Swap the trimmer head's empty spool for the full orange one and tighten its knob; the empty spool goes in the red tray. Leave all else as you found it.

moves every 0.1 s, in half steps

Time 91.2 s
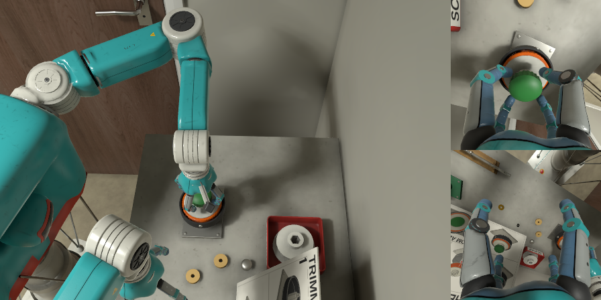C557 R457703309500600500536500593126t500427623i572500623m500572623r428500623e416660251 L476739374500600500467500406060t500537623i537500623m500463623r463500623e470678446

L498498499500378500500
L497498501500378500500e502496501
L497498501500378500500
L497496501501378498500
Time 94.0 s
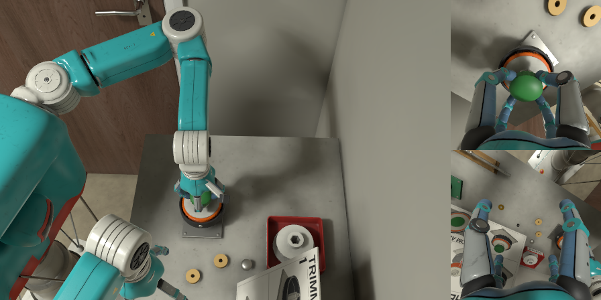C557 R457703309500600500536500593126t500427623i572500623m500572623r428500623e416660251 L476739374500600500497500400046t500530622i530500622m500470623r470500622e470678446

L497496501499622502500
L497496501499622502500e502498501
L497496501499624502500
L496496500500622500500
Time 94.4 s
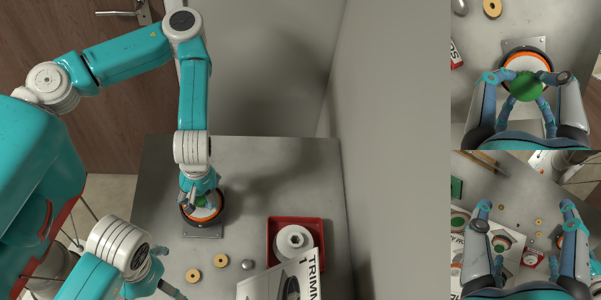C557 R457703309499600500536500593126t500427623i572500623m500572623r428500623e416660251 L476739374500600500414500450046t500530622i530500622m500471622r470500622e470678447

L497496501500622500500
L497496501500624500500
L497496501500622500500e501496498
L497496501502622501500
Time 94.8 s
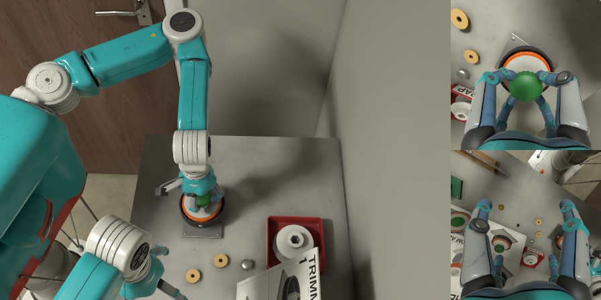C557 R457703309500600500536500593126t500427623i572500623m500572623r428500623e416660251 L476739374500600499407501536046t500530622i530500622m500470623r470500622e470679447

L497496501502622501500
L497496501499622502500
L497496501499614502500
L497496501500574500500
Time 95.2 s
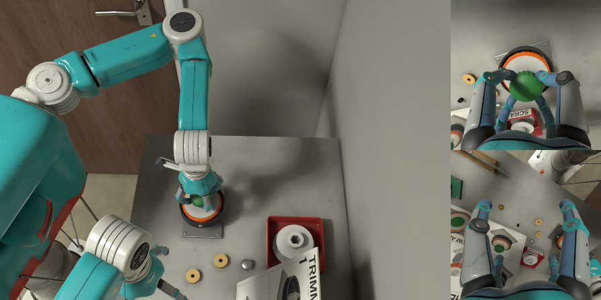C557 R457703309500600500536500593126t500427623i572500623m500572623r428500623e416660251 L476739374500600499458500591046t500530622i530500622m500470622r470500622e470680447

hold
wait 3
Lt500482493i475500489m500526489r525500490
Lt500494498i491500497m500509497r509500497
Lt500501500i501500500m500499500r499500500
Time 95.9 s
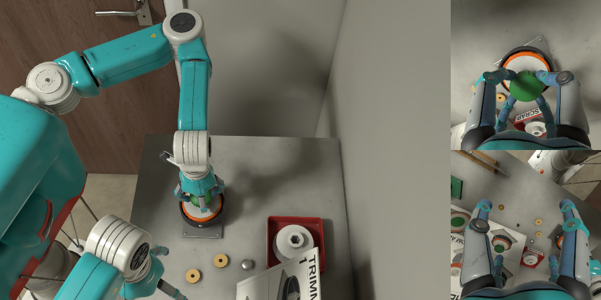C557 R457703309500600500536500593126t500427623i572500623m500572623r428500623e416660251 L476739374500600500479500598048t500531623i530500623m500470623r469500622e470680447

L497496501500492500500t500502500i502500500m500498500r498500500
L497496501500452500500t500503500i503500500m500497500r497500500
L497498501501406498500t500503500i503500500m500497500r497500500e500494500
L499498502503382499500t500503500
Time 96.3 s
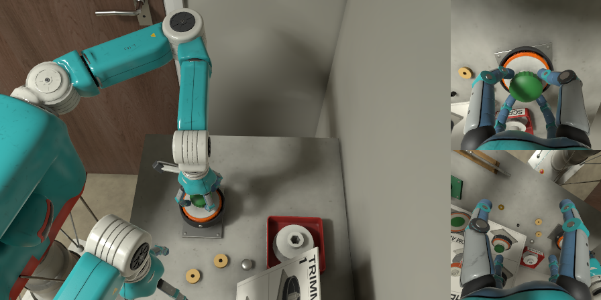C557 R457702309500600500536500593126t500427623i572500623m500572623r428500623e416660251 L476739374500600500438500578055t500534623i533500623m500466623r465500623e470679447

L500496500500378500500t500501500r499500500
L498498499500378500500t500501500i502500500m500498500r499500500
L497498501500378500500t500501500i502500500e500496500
L497498501501378498500r499500500
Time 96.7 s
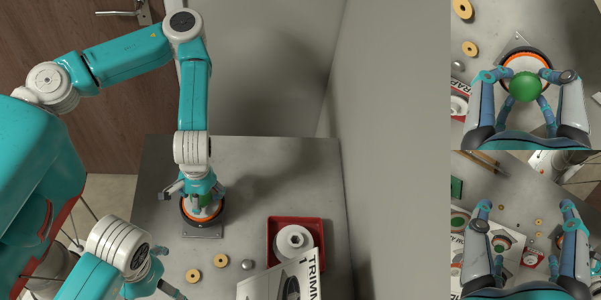C557 R457703309499600500536500593126t500427623i572500623m500572623r428500623e416660251 L476739374500600500400500501058t500536623i535500623m500464623r465500623e470679446

L500496500501378498500m500499500
L500496500500378500500i501500500
L497498501500378500500e500496500
L497498501500378500500
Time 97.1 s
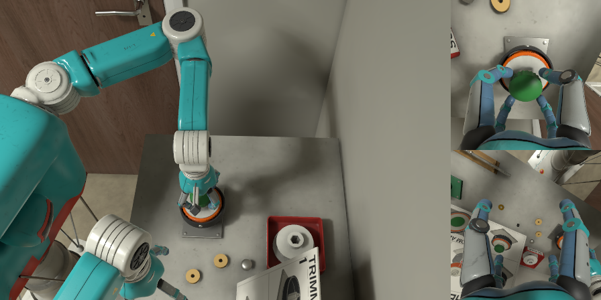C557 R457702309500600500536500593126t500427623i572500623m500572623r428500623e416660251 L476739374500600500437500422059t500536623i536500623m500464623r464500623e470678446

L498496499501378498500
L500498500501378498500
L498498499500378500500e502496501
L497496501500380500500
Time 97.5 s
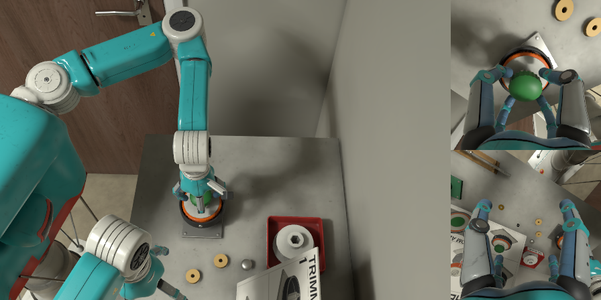C557 R457703309500600500536500593126t500427623i572500623m500572623r428500623e416660251 L476739374500600500522500402059t500536623i536500623m500464623r464500623e470678446

L497496501501378498500
L497498501501378498500
Re500502500 L499498502500376500500e501496498
L499498502500376500500
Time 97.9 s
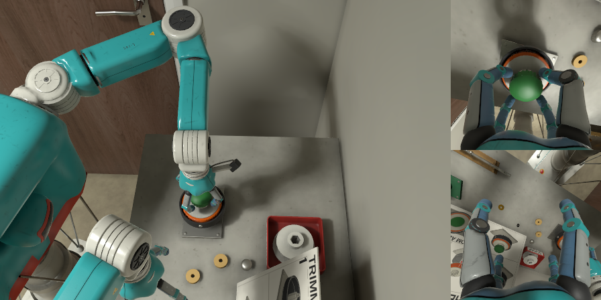C557 R457703309499600500536500593126t500427623i572500623m500572623r428500623e416660251 L476739374500600500590500456059t500536623i536500623m500464623r464500623e470677446

L498496499500380500500
L498496499500380500500
L498496499502378501500t500496500i496500500m500504500r503500500e501496498
L499498502502376501500m500505500r504500500
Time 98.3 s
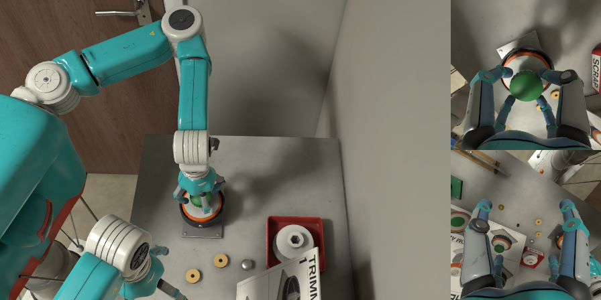C557 R457703309500600500536500593126t500427623i572500623m500572623r428500623e416660251 L476739374500600500590500543056t500534623i535500623m500465623r465500623e470677446

L500498500501388498500t500496500i496500500
L497498501501428498500t500496500i496500500m500505500r504500500
L497496501500472500500t500496500i496500500m500504500r504500500
Lt500501500i496500500m500499500r499500500
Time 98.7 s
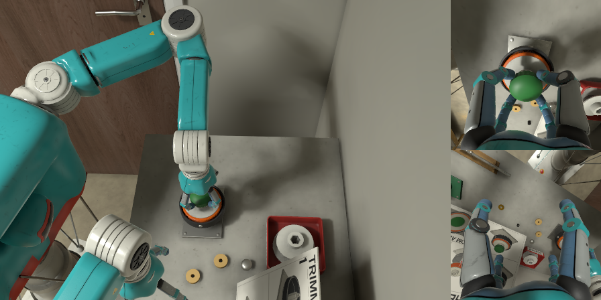C557 R457703309500600500536500593126t500427623i572500623m500572623r428500623e416660251 L476739374500600500564500577051t500532623i532500623m500468623r468500623e470677446

L497498501500508500500t500489496i485500495m500516494r515500495
L498498499500552500500t500478491i469500486m500532485r531500486
L498498499500596500500t500469484i460500475m500542474r541500475e500494500
L498496499500618500500i461500476m500540476r540500476
